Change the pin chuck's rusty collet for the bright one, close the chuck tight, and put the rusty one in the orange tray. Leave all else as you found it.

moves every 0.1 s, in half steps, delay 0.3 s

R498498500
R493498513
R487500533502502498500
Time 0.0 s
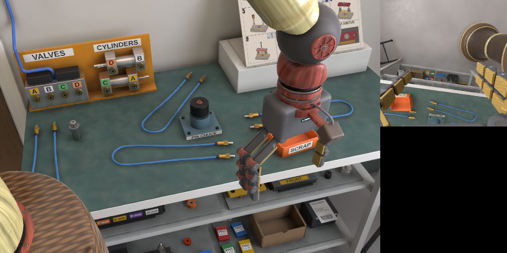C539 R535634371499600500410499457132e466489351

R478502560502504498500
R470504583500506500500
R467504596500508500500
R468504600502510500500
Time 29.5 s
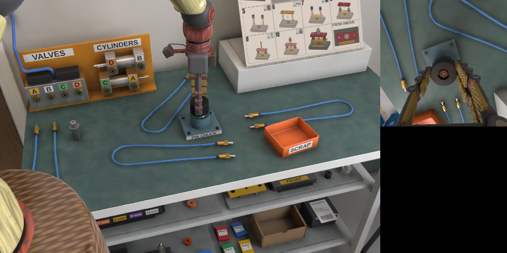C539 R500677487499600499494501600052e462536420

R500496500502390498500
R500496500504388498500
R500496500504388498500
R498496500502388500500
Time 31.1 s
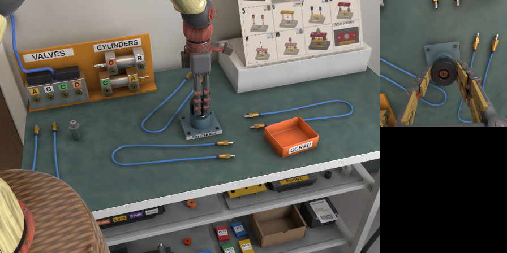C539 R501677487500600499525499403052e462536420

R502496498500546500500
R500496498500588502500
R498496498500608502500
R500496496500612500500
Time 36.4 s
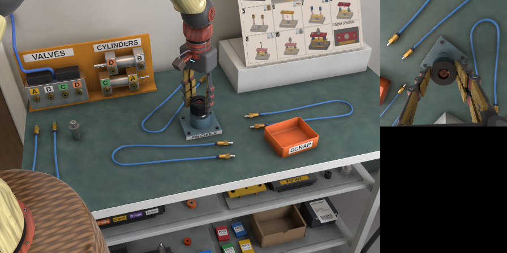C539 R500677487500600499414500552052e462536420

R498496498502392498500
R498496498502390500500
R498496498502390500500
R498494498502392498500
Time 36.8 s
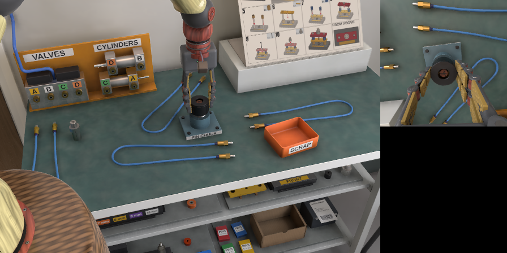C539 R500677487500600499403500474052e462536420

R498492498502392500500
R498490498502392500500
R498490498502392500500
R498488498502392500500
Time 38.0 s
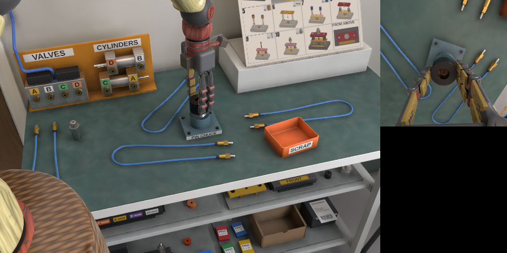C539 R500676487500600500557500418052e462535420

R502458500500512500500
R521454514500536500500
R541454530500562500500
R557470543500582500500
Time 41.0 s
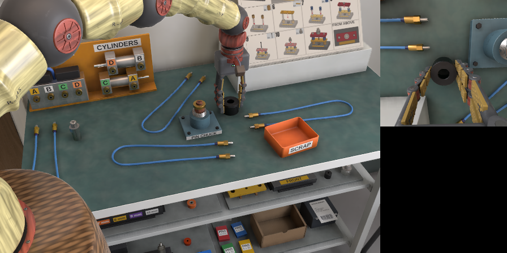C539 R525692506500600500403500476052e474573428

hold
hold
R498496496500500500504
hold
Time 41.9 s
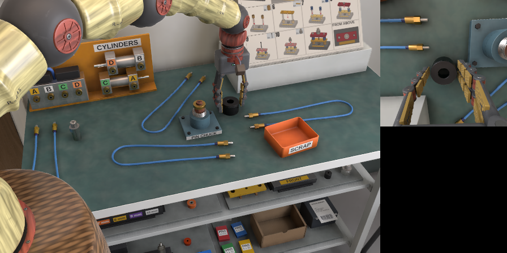C539 R525691506500600500403500476064e474572428

R478402480500544500500
R456424464500552502500
R437456448498556502500
R421484437498554502500
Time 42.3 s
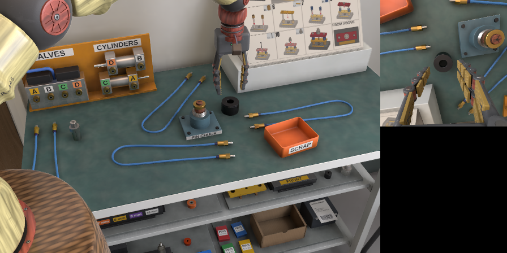C539 R524673505501600501400501493059e472557426

R419496436498550502500
R430504443498538502500
R449514457498522500500
R471516475
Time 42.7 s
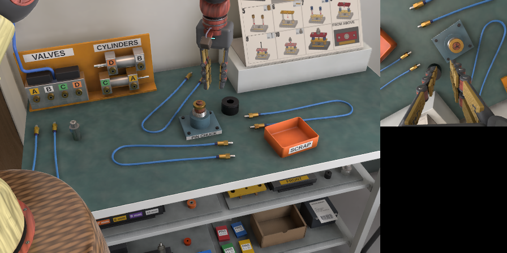C539 R510665494500600501405500533027e466537420

R489508489500502502500
R498498496
hold
hold
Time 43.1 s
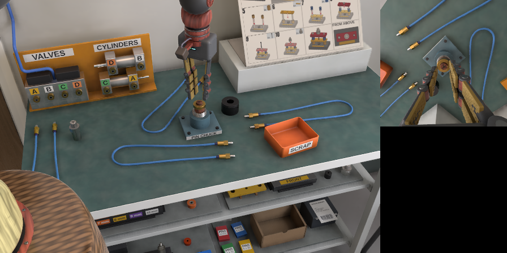C539 R500668487501600500411501546027e460529417

hold
R498510496
R500526498
R500528498
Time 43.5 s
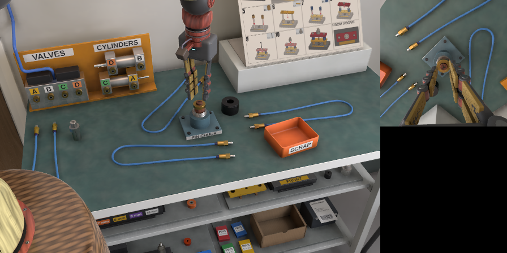C539 R500668487500600500411500546027e461529417

R500516498500500500473
R500504496
hold
hold
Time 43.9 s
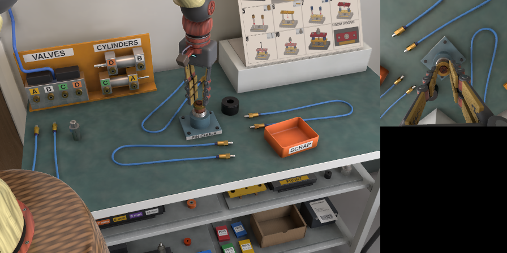C539 R500673487500600500411500546027e461533419

hold
hold
R498498498
hold
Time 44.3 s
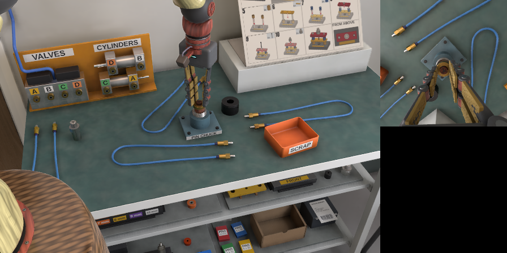C539 R500673486500600500411500546023e461533419

hold
hold
hold
hold
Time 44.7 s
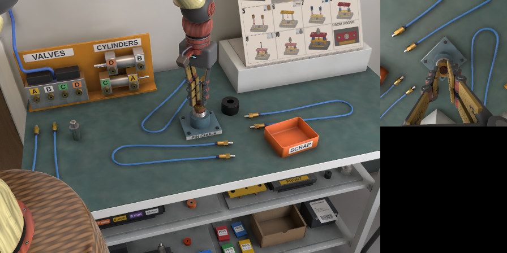C539 R500674487500600500411500546017e461533419

R500496498
R500488498
R498476498
R498466498
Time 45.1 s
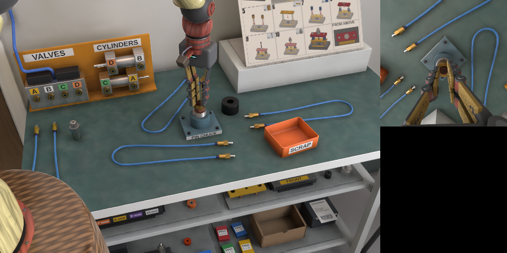C539 R500674487500600500411500546016e461533419

R498460498
R500462498
R498458496
R488452497502496500500
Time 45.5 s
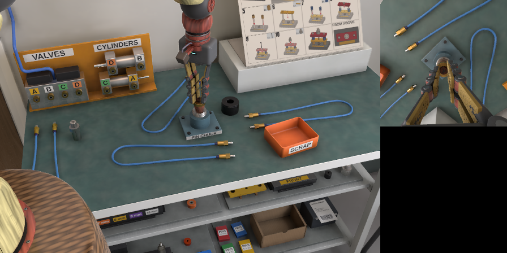C539 R500670487500600499411500546016e461531418

R469448495500490500500
R437460490500482500500
R406482485500472500500
R392494485498462500500
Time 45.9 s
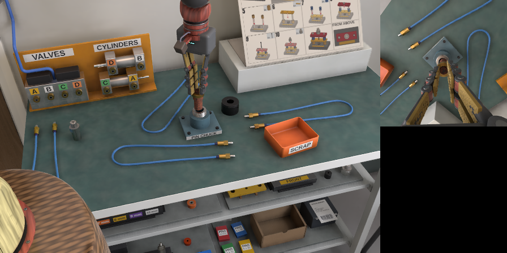C539 R499662487500600501410500544016e459526416

R390498485498456500500
R394498486500454502500
R394500484500452502500
R394502484500452500500
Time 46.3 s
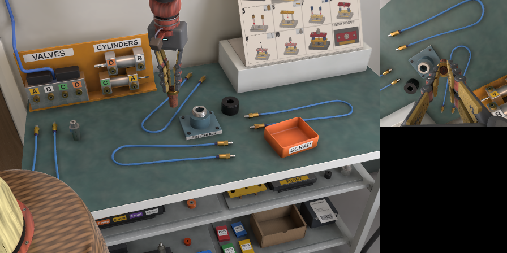C539 R479659484501600500403501522016e449518414

R396512484500454500500
R408536487500458502500
R429560491500464502500
R459578492498472502500
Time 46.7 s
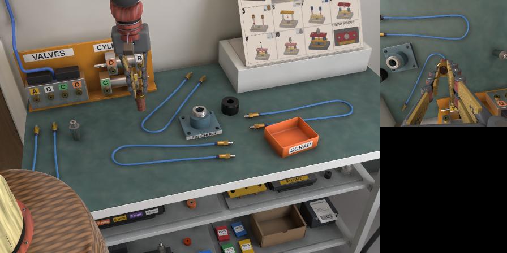C539 R456660482501600500401501487016e437513413

R483576496500482500500
R498556496502492500500
R500532496502498500500
R500508496
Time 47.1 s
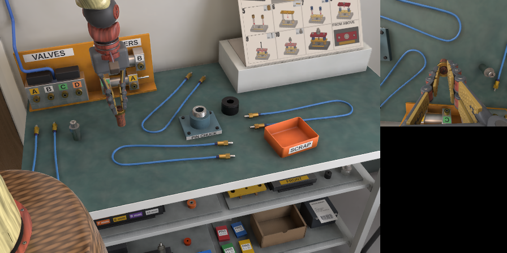C539 R443674481500600499407500463016e430519418

hold
R500498496
hold
R500500498500500500525
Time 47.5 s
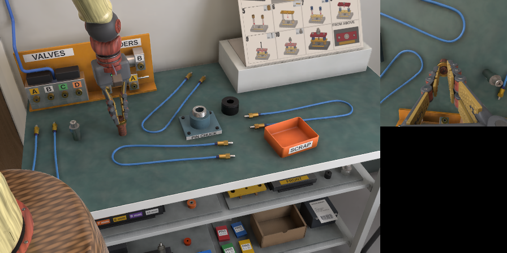C539 R443681480500600500408500461016e431525421

R500498498
R500496498500500500529
R500494498
hold
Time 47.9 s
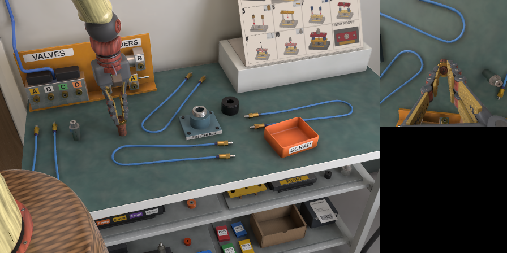C539 R443681480500600500408500461016e431525422

hold
hold
hold
R500498498
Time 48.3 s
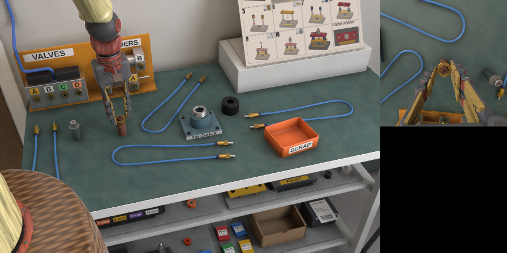C539 R443681480500600500408500461037e431525422

R498508496
R496518496
hold
R500502498
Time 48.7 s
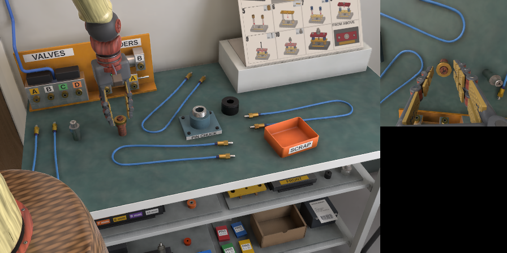C539 R443681480500600500408500461045e431525422

hold
R500496496500500500460
R498496496500500500460
R498496498500500500460
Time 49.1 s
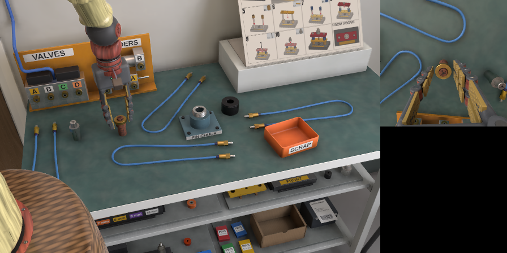C539 R443684480500600500408500461045e431527423

hold
R500496498
R500496498502500500460
R500496496502500500463
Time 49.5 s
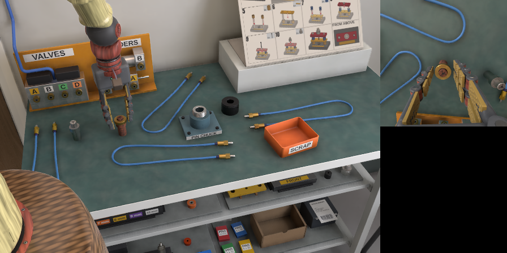C539 R442684480500600500408500461045e431527423

R500496496
hold
hold
hold
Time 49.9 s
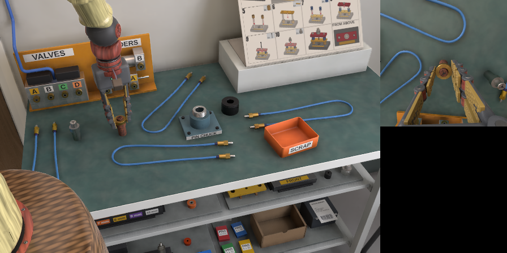C539 R443684480500600500408500461034e431527423

hold
hold
R500486498
R498476498
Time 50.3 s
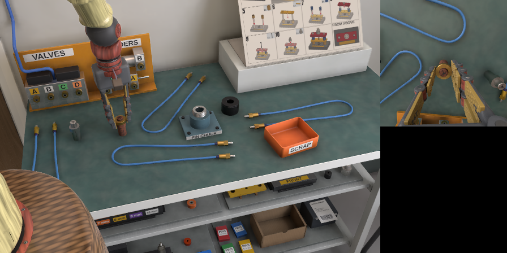C539 R443684480500600500408500461034e431527423

R498466496
R489462495
R457464492
R422472488
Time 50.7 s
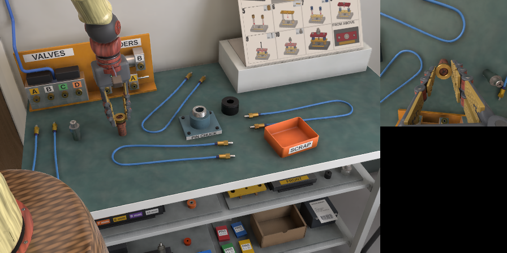C539 R443682480500600500408500461034e431525422

R400484486
R394494486
R400502486
R412506487
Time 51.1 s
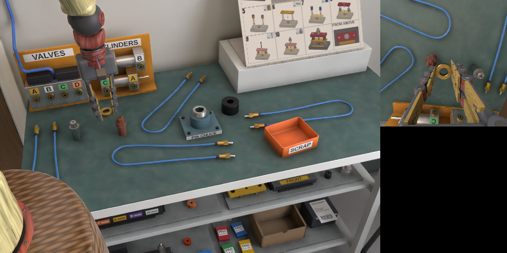C539 R431675479501600501408501461034e425520419

R443512490
R471516493
R491510495
R498502498500500502500
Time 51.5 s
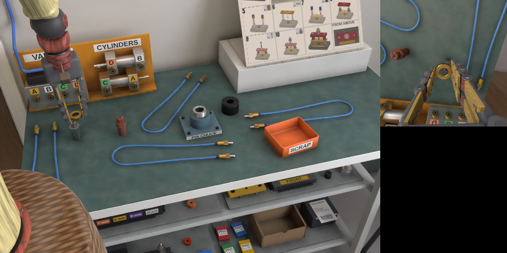C539 R411676477501600500408501461034e413519418

hold
R500496498
hold
hold
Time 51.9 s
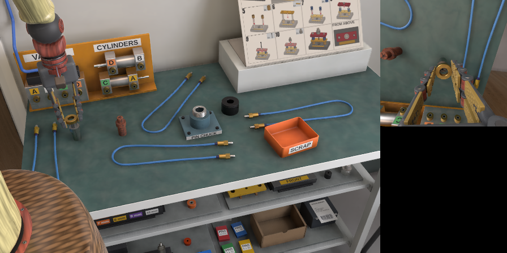C539 R409679476500600500408500461034e411521419

hold
R500496500
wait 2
R500496496
hold
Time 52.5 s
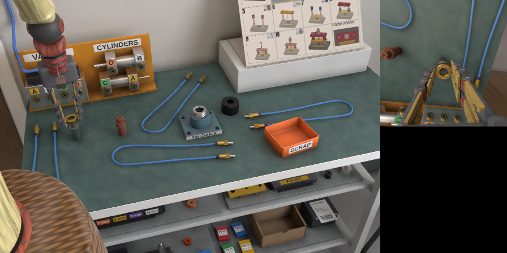C539 R409679477500600500408500461034e411521420

R502498496
R504500496
R504502498
R502504498
R500506498
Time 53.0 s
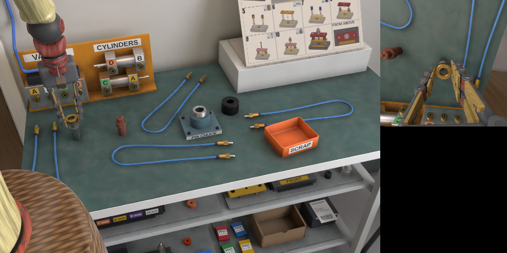C539 R409679477500600500408500461034e411521420

R498510496
R498510496
R500512498
R500508498
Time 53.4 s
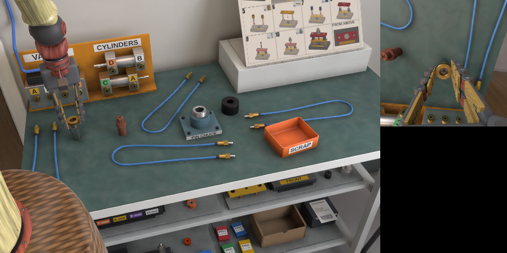C539 R410680477500600500408500461034e411522420

hold
hold
hold
R500496496500500500510
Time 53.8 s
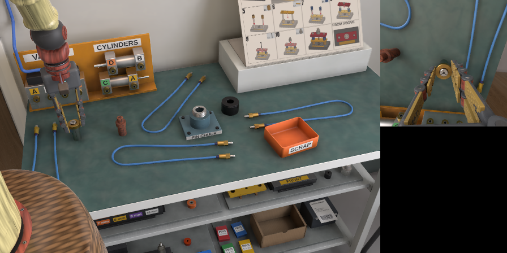C539 R410684477500600500408500461034e411524422

R500496498500500500508
hold
hold
hold
hold
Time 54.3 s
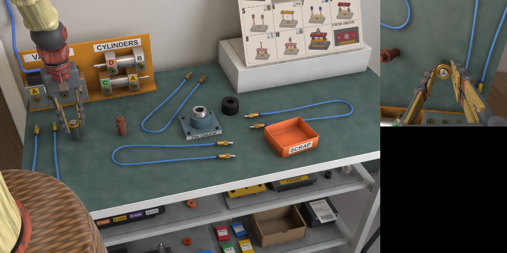C539 R410684477500600500408500461034e411524422

hold
hold
R498490498
R498476498
R498472498500500500485
